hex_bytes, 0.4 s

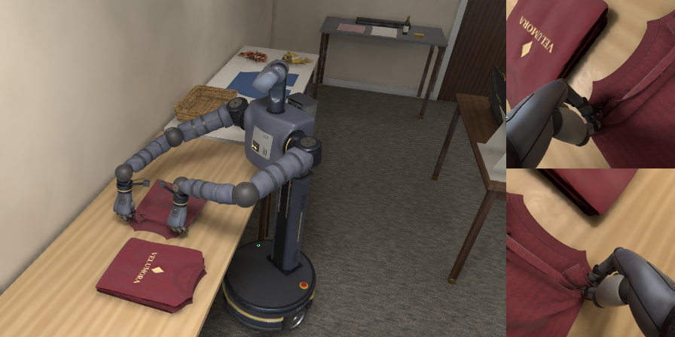R -489 1216 1393, 9 91 41, -18 42 -89, 0, tips 16 40 125, 22 52 126, 5 51 125, -12 47 122, -28 50 109. L -268 1215 1326, 21 91 37, 44 -42 79, 0, tips 16 -36 123, 21 -48 125, 8 -47 125, -13 -47 121, -28 -49 110. Base. Camera 1254, 2 56 83, 100 -4 0

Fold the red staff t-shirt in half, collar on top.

7FB80A7CD7E37F97F58177C74FE8D2818A768787F898683C80097C8067FA9788017FD7F97D280E8027F17C37CFA818A981A59087A7F56068407FF6A380D8026777FA800800800
